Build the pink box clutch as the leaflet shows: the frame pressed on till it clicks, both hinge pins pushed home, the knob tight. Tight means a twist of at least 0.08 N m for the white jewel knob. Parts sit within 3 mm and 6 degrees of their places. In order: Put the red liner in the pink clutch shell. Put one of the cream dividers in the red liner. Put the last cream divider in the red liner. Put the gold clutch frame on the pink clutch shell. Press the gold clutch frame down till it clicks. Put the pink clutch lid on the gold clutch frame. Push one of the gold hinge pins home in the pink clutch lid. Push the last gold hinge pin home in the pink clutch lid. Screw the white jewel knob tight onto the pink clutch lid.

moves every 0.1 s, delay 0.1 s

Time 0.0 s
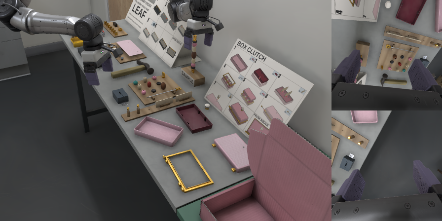C536 R442662515513599494467499406094e362618552 L533663580497599486416490447094e517652658

hold
R500497500 L500497500
R500490500e500491500 L500490500e500491500
R500482500e500482500 L500482500e500482500
R500478499e500478500 L500478499e500478500
R500480500e500479500 L500481500e500479501
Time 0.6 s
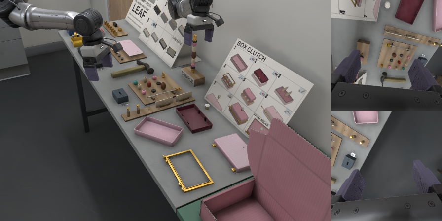C536 R443657515513599494467499406094e362614552 L533657580497599486416490447094e517648658

R500486500e500484501 L500486500e499483501
hold
hold
hold
hold
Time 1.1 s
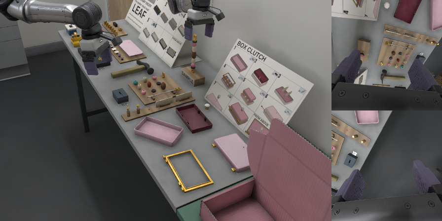C536 R442652515513599494467499406094e362607552 L533653580497599486416490447094e517641658

hold
B501500500
B506500500
B515500500
B526500500
B535500500
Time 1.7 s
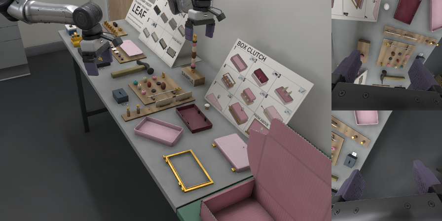C536 R444652513513599494467499406094e363607549 L534653578497599486416490447094e518642656

B543500500
B551500500
B557500500
B562500500
B566500500
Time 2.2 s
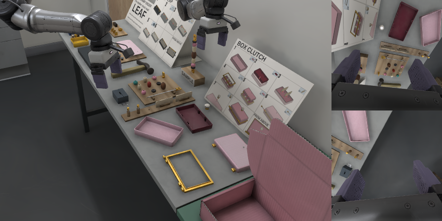C536 R455652491513599494467499406094e375607528 L545653556497599486416490447094e529642634

B568500500
B569500500
B568500500
B566500500
B563500500
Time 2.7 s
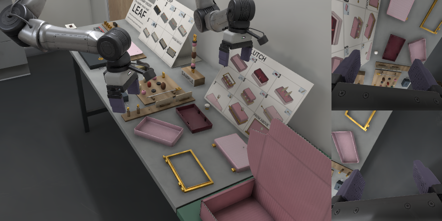C536 R472652458513599494467499406094e392607495 L562653523497599486416490447094e546641602

B559499500
B553499500
B546500500
B538501500
B529500501
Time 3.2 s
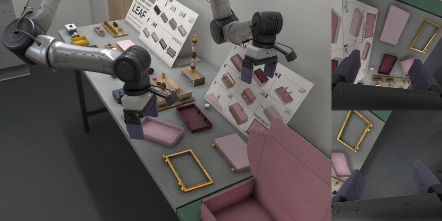C536 R486652431513599494467499406094e406607468 L576652495497599486416490447094e560641574

B519499500
B510500500
hold
hold
hold
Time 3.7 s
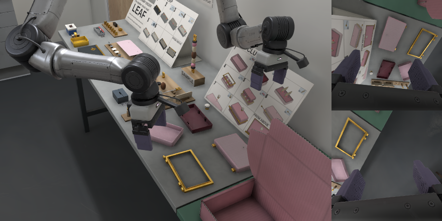C536 R491652423513599494467499406094e410607460 L581652488497599486416490447094e564641566

hold
hold
hold
hold
hold
L498501499499502501500
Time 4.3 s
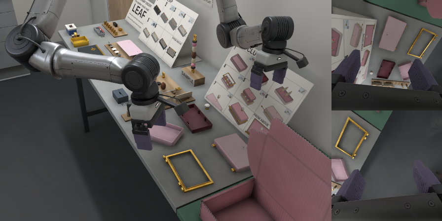C536 R490652423513599494467499406094e410607460 L581653488497599486416490447094e564641566

L494503496497505502500
L490505494495508503500
L486506492493511504500
L482506491490514505500
L478506489487516506500
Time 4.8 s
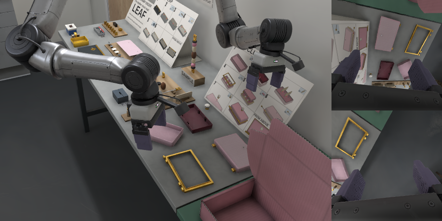C536 R490652423513599494467499406094e410607460 L577654485491598480411483457094e563642567

L473506488485518507500
L469505487482519508500
L466502487479519508500
L463499488477519509500
L461495488474518510500
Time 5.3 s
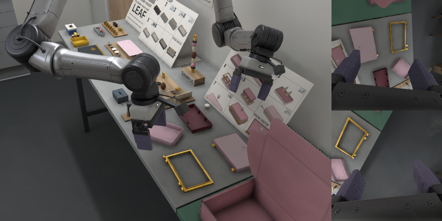C536 R490652423513599494467499406094e410607460 L562657479469586459407464497094e560644574

L462492489472515510500e489504517
L463488491470511510500e489503519
L467484492469507510500e488503520
L472481494468503510500e487503521
L479480496469498509500e486502522
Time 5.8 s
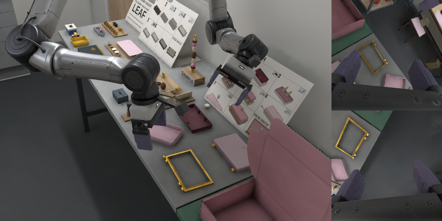C536 R490652423513599494467499406094e410607460 L542652473443549434418459540094e554646583

L486481498471492509500e486501523
L494484500474486508500e485500523
L504489502478481507500e485500524
L511496505483477505500e485499523
L516505507490474504500e485498523
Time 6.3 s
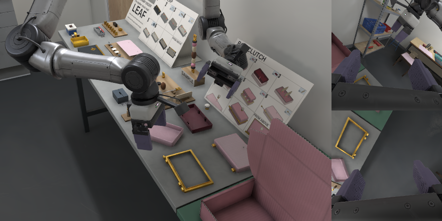C536 R490652423513599494467499406094e410607460 L536643472454502411415470543094e546646594

L519515511497473503500e485497522
L521525515503473502500e485496522
L520534519510473500500e485496521
L517541524516475500500e485495521
L512546529520478500500e486495520
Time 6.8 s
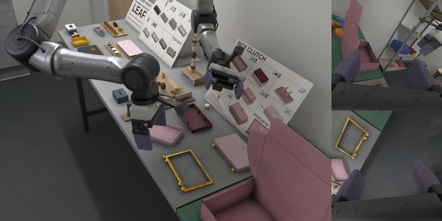C536 R490652423513599494467499406094e410607460 L546653479502499400405469498094e539645606

L506552534525482500500e488494519
L499553538528486500500e489494518
L493553541529491501500e490494517
L487550543529495502500e490494516
L483545544529498502500e491494514
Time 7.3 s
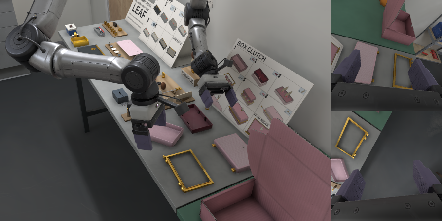C536 R490652423513599494467499406094e410608460 L548680498531543415412480458094e532641617

L480540543528501503500e492494513
L478534541525503504500e493494511
L477528539523504505500e494494510
L478523535520505505500e495495509
L480518530517505505500e495496507
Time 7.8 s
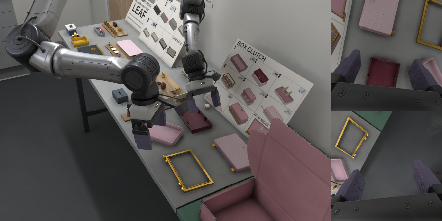C536 R490652423513599494467499406094e410607460 L537700521526579445411497454094e527638624

L483513525513504505500e496497506
L487509519510503504500e497498505
L492505513507503502500e499499503
L496502506504502501500e499499501
L498501502e500499500
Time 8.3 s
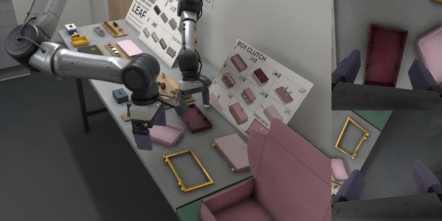C536 R490652423513599494467499406094e410608460 L529707533516592463408500461094e526636627

hold
hold
hold
R501500501
R504501502501499498500
R509502505502497495500
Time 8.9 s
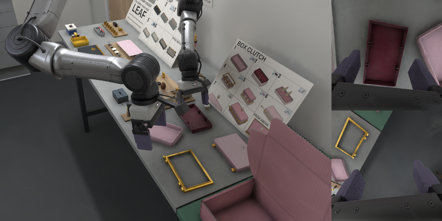C536 R490652423513599494467499406094e410607460 L528707534515592464408500461094e526636627

R514503509503494492500
R520504513504493490500
R526504516505492487500e504505502
R531502519505490483500e504505502
R534500520506490480500e504507504 L500500500
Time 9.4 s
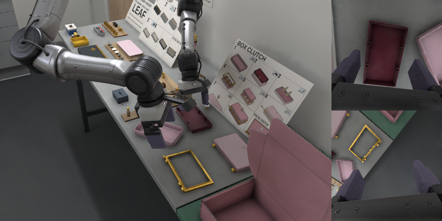C536 R499654428529596502478509403094e412610461 L528707534515592464408500461094e526636627

R538497523506491477500e506509506
R541494524506492474500e507511508
R542490523505494472500e507512509
R541486519504497471500e507512509
R540482516503500469500e508513510
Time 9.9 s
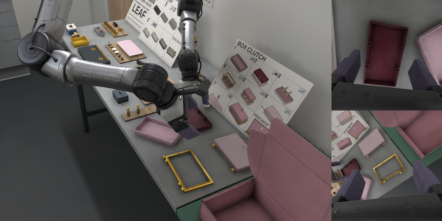C536 R520651440565574519501524403094e415615464 L528707534515592464408500461094e526636627

R538480511503504469500e508514511
R534479505502509470500e509515512
R529480497502514472500e508514513
R523484490502518475500e509514515
R517490484502522479500e509515516
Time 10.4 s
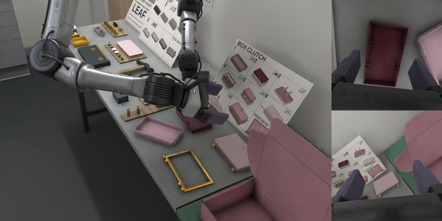C536 R539641444595528511504526403094e420622470 L528707534515592464408500461094e526636627

R510498480503526484500e509515516
R504507477504528490500e509515517
R498517476505529497500e509514517
R493527478506530502500
R488536482508529507500e509513517
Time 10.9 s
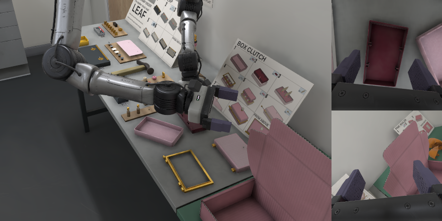C536 R544642434594505467467534412094e425629478 L528707534515592464408500461094e526636627

R484543489510526512500e509511517
R482549496512523517500e508510516
R480552504514520520500e508510516
R479552513515516521500e507509516
R478550519515512521500e507508515
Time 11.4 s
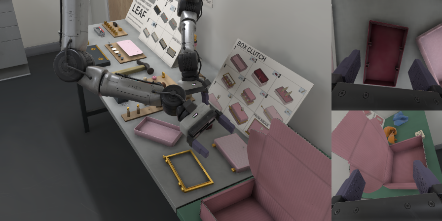C536 R536665429565535433424533444094e429636487 L529707534515592464408500461094e526636627

R479547524516509521500e507507514
R481542528516506521500e506506512
R483536530515503519500e506505511
R484530529514501517500e505504510
R486524527513500515500e504504508
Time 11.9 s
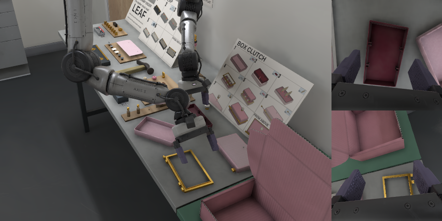C536 R525689443534573440408513463094e433639495 L529707534515592464408500461094e526636627

R489519523512499512500e504503507
R491515519510499509500
R493510515507499506500
R496506509504500504500
R499502504
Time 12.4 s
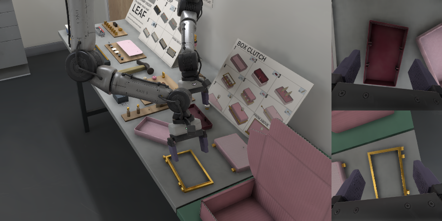C536 R519699455519588457407501463094e434641498 L528707534515592464408500461094e526636627

hold
hold
hold
L500500500500500500466
hold
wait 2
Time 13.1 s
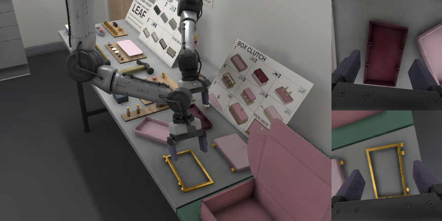C536 R519700456517589458407500463094e434641498 L528707534515592464408500461094e526636627

hold
hold
hold
hold
L500501500
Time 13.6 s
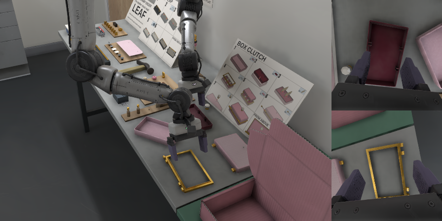C536 R519700456517589458407500463094e434641498 L528707534515592464408500461060e526636627

L501504501
L502508501
L502514501
L502518501500501500500
L501520501
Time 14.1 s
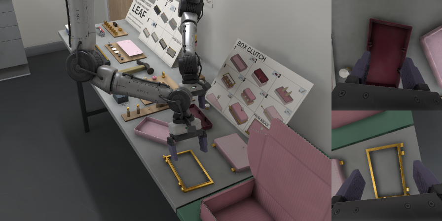C536 R519700456517589458407500463094e434641498 L529712534515592464408500461060e526637626

R500500500 L500519501
L500516501e498502495
L500512500e497502496
L500507500
L500504500500500500509
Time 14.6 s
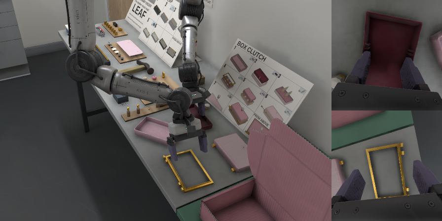C536 R518700456517589458407500463094e434641498 L529721534515592464407500462060e527638623

hold
hold
hold
hold
hold
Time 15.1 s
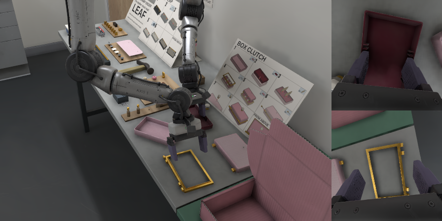C536 R518700455517589458407500463094e434641498 L529721534515592464407500462066e527639623

hold
Le518502500
Le533504498
L502500500e537504496
Le536503494
Le536502491
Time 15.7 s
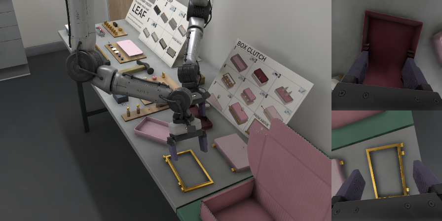C536 R519700456517589458407500463094e434641498 L529721535515592464407500462066e537640622

Le536501489
Le533501488
L500496500
L500492500
L499485500
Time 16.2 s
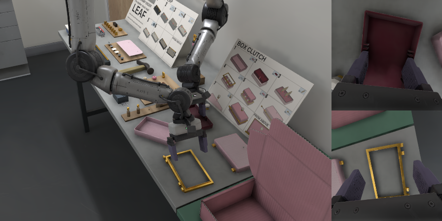C536 R519700455517589458407500463094e434641498 L530721534515592464408501462066e554641617

L499480500
L497478498500497500500
L492481497500494500500
L485487494499491500500
L481493492500487500500
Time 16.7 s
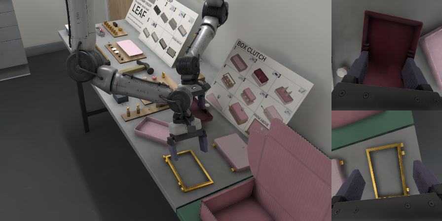C536 R519700456517589458407500463094e434641498 L528711534516592465409500458066e553640620

L476497491500484500500
L474500490500483500500
L474501490500483500500
L475500490500483500500
L474500491500483500500
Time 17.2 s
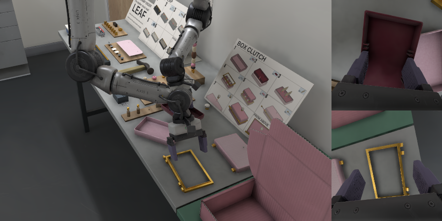C536 R518700456517589458407500463094e434641498 L515709529526592470425500434066e534642615

L473500491500483500500
L475500492500484500500
L478500492500485500500e476498483
L484501494500489500500e485499485
L490500496500493500500e490499490
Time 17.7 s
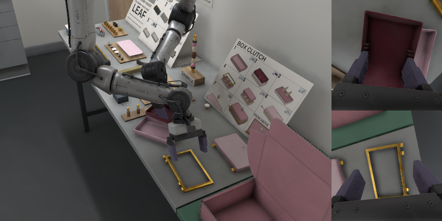C536 R518700456517589458407500463094e434641498 L502709525533592479448500414066e516642606

L495500499
L498500500500499500500
hold
hold
L498500496
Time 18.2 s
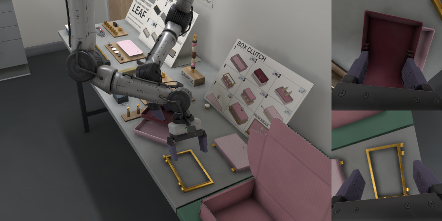C536 R518700455517589458407500463094e434641498 L499710523535592482454500411066e513641604

L496501491
L493501485
L490502481e500504478
L489504480500501501500e506505474
L492506481e509505474
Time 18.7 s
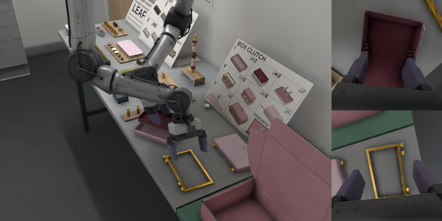C536 R518700456517589458407500463094e434641498 L496711517535592482454500411066e512642597

L495508487e507503479
L497511494e506502485
L498512498e504501490
L500512499
L499512500
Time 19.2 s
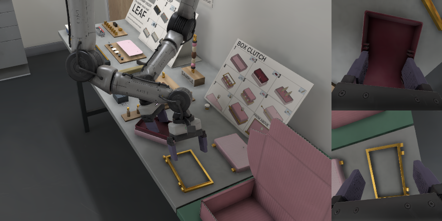C536 R518700456517589458407500463094e434641498 L494716512534592481453499412066e516644587

L500513501e505502492
L500508500e508502492
L501505500e507502494
L500502500500502500500
L500501500500504500500
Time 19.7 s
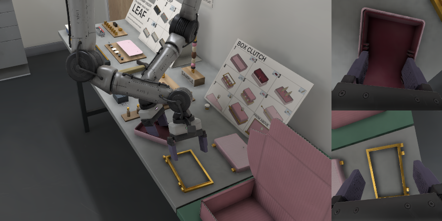C536 R519700455517589458407500463094e434641498 L494720512534592481453500412066e518644583

L500501500500506500500
L501500500500509500500
L501500500500510500500
L500500500499510500500
L499500500499508500500
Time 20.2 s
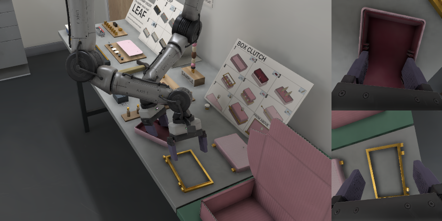C536 R519700456517589458407500463094e434641498 L494720512531592477441500419066e521645584

L500500500500505500500
hold
hold
hold
L500500500500501500492
hold
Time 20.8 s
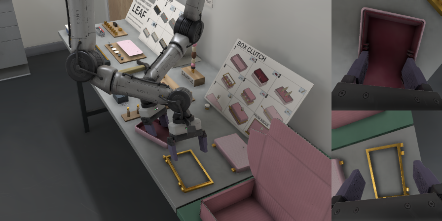C536 R518700455517589458407500463094e434641498 L493720512529592475436500423066e523645585

hold
hold
hold
hold
L500498500
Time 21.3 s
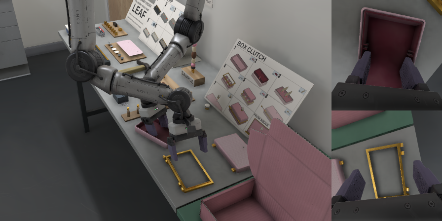C536 R518700455517589458407500463094e434641498 L494720512529592475435500424058e523646585

L500495500
L500490500
L500484500
L500481500
L500480500
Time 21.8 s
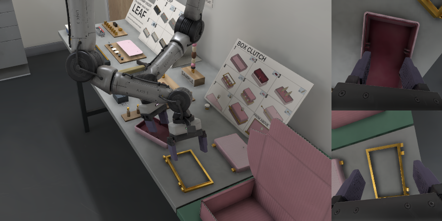C536 R518700455517589458407500463094e434641498 L493715512529592475435500424058e524646587

L500482500
L500487500
L500493501500497500468
L502497503500493500500
L503498507500487500500
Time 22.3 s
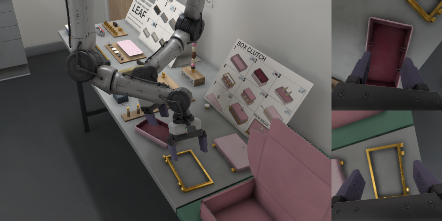C536 R519700455517589458407500463094e434641498 L494708512530592476438500422058e524646589

L506498511500479499500
L507498514500473499500
L508498517500469500500
L508497517500467500500
L508498518500467500500
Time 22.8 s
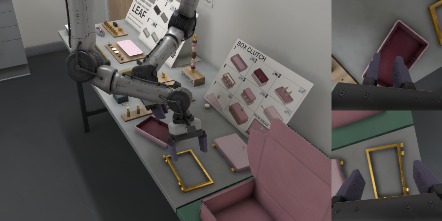C536 R518700455517589458407500463094e434641498 L497706519537592492479500402026e517644593

L507498518500467500500e491497504
L508498518500467500500e501500502
L509498517500467499500e501500502
L507498518500466500500e498499504
L506499518500467500500e495498506
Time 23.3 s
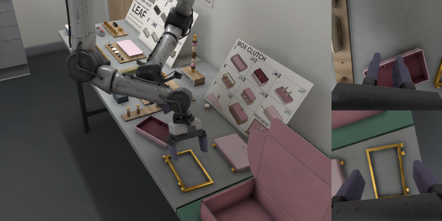C536 R519700455517589458407500463094e434641498 L501705529535592515540499409026e513642596

L507500517501467500500e496498506
L506500517501467500500e498499507
L506500517500467500500e498498509
L506500518500467500500e497497511
L505500517500467500500e498497511
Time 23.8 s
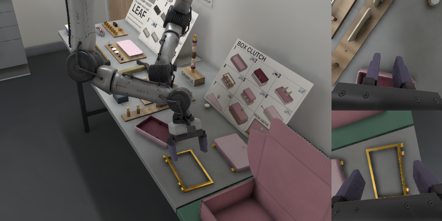C536 R518700455517589458407500463094e434641498 L505705538520592533586500450026e511642600

L505500516500467500500e496496512
L506500516500467500500e499497513
L505500515500467500500e495496514
L506500515500467500500e496495515
L505500515500467500500e496494516
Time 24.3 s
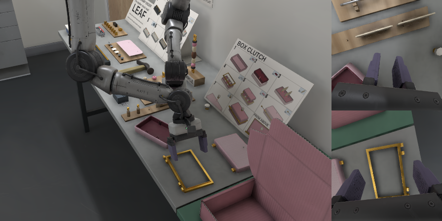C536 R519700456517589458407500463094e434641498 L508705547497592538600500510026e509640607

L506500515500467499500e493492516
L505500515500467500500e495493517
L505500515500467500500e495492518
L507500515500467500500e498492519
L506500514500467500500e495490518
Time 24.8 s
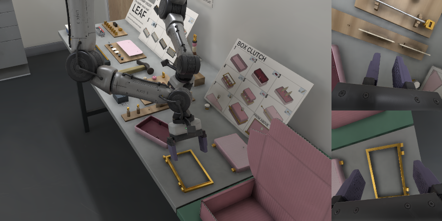C536 R519700456517589458407500463094e434641498 L511705555475592529575499566026e506636616

L507501513500467500500e497490519
L506501513500467500500e493489519
L507500514500467500500e495488520
L507500513500467500500e492487519
L508501513500467499500e494486519
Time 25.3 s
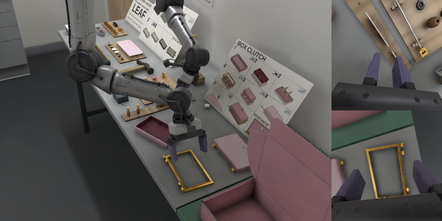C536 R518700455517589458407500463094e434641498 L514705562463592509522499598026e504630626

L507500512500467499500e491485517
L508500513500468500500e493485517
L507501512500471500500e490486513
L506501510500477500500
L504500506500483500500e491491505
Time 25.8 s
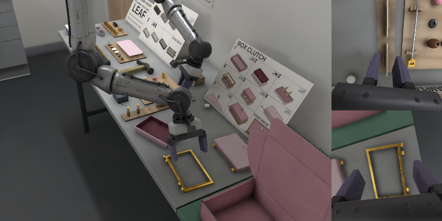C536 R519700456517589458407500463094e434641498 L518706569464593488464499593026e500622635

L503500503500490499500e498495505
hold
hold
hold
hold
